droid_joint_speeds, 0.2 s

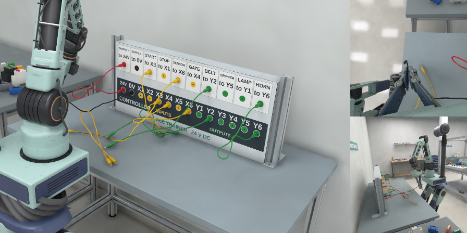R joints -10 14 22 122 23 42 -91, 336 291 181, -10 35 -93, 96 27 0, 2. Torso joints 347. Base. Camera -715 -863 796, 79 46 -41, 52 -85 6

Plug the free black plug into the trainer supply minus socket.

[-0.31, 0.01, -0.07, -0.01, -0.05, -0.33, 0.92, 1.00, 0.000, 0.000, 0.000, 0.00]
